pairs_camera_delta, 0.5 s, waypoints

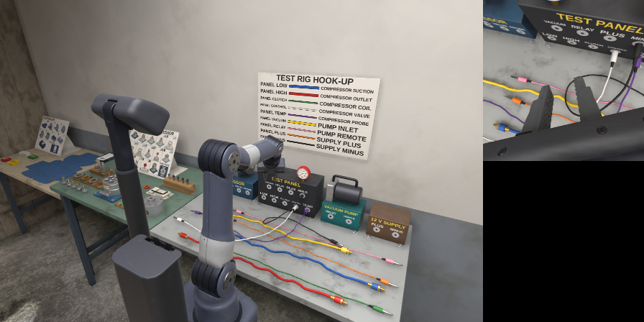R 124 75 1268, 5 58 81, 100 -2 -5, 29. Base. Camera 1643, -3 -91 -41

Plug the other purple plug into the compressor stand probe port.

position x=-182 y=+32 z=+45 rotation rx=-1.2 ry=-30.1 rz=-13.6 | base forward=+0 left=+0 turn_left=+0.0
